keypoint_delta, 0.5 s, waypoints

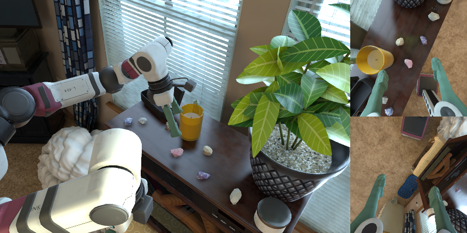R -72 500 247, 0 100 0, 37 0 93, 100. L 19 546 612, 35 93 -10, -5 -9 -99, 100. Camera 1769, 2 65 76, 100 -3 0

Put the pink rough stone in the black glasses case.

R500500500 L500562472512509564482495484
